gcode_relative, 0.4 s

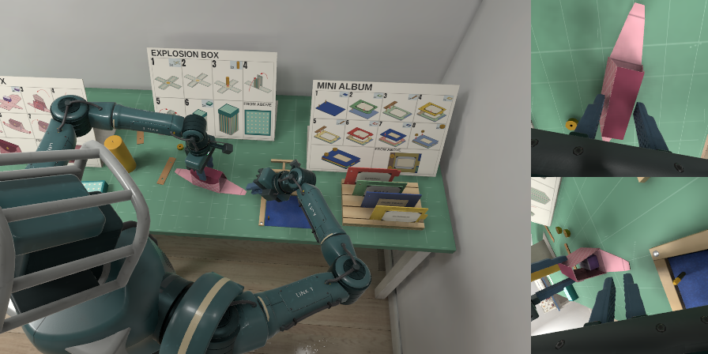R 486 -71 53, -5 73 -68, 7 -68 -73, 13. L 476 87 71, -1 1 -100, -100 -7 1, 41. Base. Camera -4 -377 1056, 46 24 -85, 43 -90 -3

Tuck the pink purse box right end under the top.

T1 G91 G1 X-0.2 Y-0.2 Z-0.4 A-0.3 B0.7 C-0.4 S13.2
T2 G91 G1 X0.0 Y0.0 Z0.0 A0.0 B0.0 C0.0 S38.0
